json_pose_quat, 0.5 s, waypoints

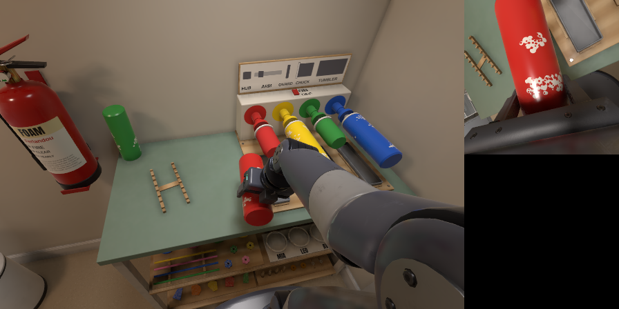R 362 1 132, 35 19 -92, -20 -94 -27, 72. Base. Head -12 44. Camera 20 136 637, 70 -15 -69, -21 -98 0
{"arm": {"position": [0.362, 0.001, 0.132], "rotation": [0.120, -0.971, 0.125, -0.163], "gripper": 0.072}, "base": [0.000, 0.000, 0.000], "head": [-0.210, 0.768]}

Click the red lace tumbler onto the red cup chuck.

{"arm": {"position": [0.347, -0.093, 0.129], "rotation": [0.013, -0.978, 0.013, -0.206], "gripper": 0.062}, "base": [0.000, 0.000, 0.001]}
